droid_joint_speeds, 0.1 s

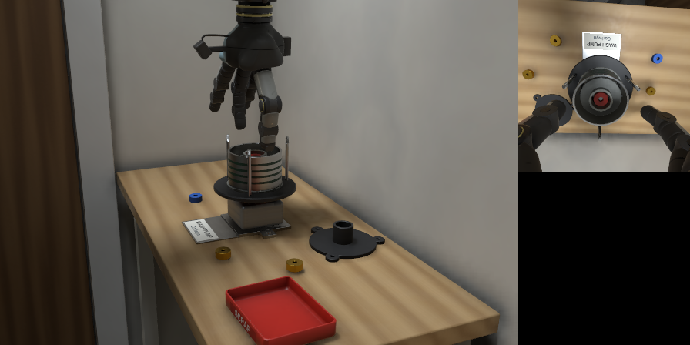R joints 13 20 7 115 0 45 -81, 626 -57 179, 1 4 -100, 26 96 4, 105, tips 0 -65 176, 30 124 157, 0 63 178, -30 124 157. Torso joints 517. Camera 51 -839 409, 57 76 -31, 80 -60 0

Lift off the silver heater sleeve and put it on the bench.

[-0.01, 0.14, -0.01, 0.08, -0.02, -0.23, 0.02, 0.30, 0.000, 0.000, 0.000, 0.000, 0.000, 0.000, 0.000, 0.000, 0.000, 0.000, 0.000, 0.000, 0.000]
